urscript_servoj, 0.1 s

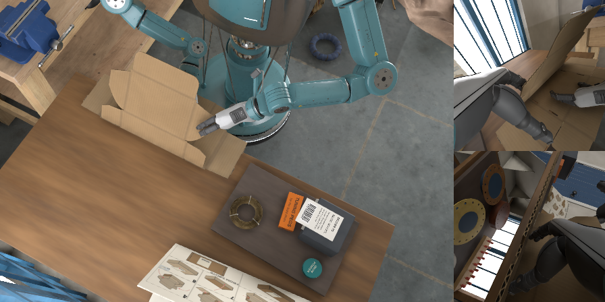R joints 55 22 -117 98 -39 -80 45, 448 -70 12, 81 -39 -43, 46 89 7, 96, tips 12 -10 122, 20 100 126, 4 106 126. L joints 33 45 -46 116 54 -47 29, 444 93 123, -12 -45 -88, -89 45 -11, 96, tips 15 12 123, 21 -106 124, 3 -105 126. Torso joints 264. Base. Camera 952 346 1252, -35 -15 -92, -46 89 3
servoj([0.9579, 0.3797, -2.0335, 1.7134, -0.6868, -1.3912, 0.7792]) # right
rq_move(0) # right
set_thumb([0.012, -0.010, 0.122]) # right
set_index([0.020, 0.100, 0.126]) # right
set_middle([0.004, 0.106, 0.126]) # right
servoj([0.5769, 0.7912, -0.7958, 2.0279, 0.9353, -0.8177, 0.5131]) # left
rq_move(0) # left
set_thumb([0.015, 0.012, 0.123]) # left
set_index([0.021, -0.106, 0.124]) # left
set_middle([0.003, -0.105, 0.126]) # left
set_torso([0.264])
set_base([0.000, 0.000, 0.0000])

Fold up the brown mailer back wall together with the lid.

servoj([0.9561, 0.3800, -2.0338, 1.7026, -0.6669, -1.3825, 0.7766]) # right
rq_move(33) # right
set_thumb([0.019, -0.008, 0.123]) # right
set_index([0.025, 0.094, 0.127]) # right
set_middle([0.004, 0.106, 0.125]) # right
servoj([0.5962, 0.7849, -0.7582, 2.0347, 0.8376, -0.8323, 0.5624]) # left
set_thumb([0.015, 0.012, 0.124]) # left
set_index([0.022, -0.105, 0.124]) # left
set_middle([0.004, -0.106, 0.125]) # left
set_base([0.000, 0.000, -0.0001])
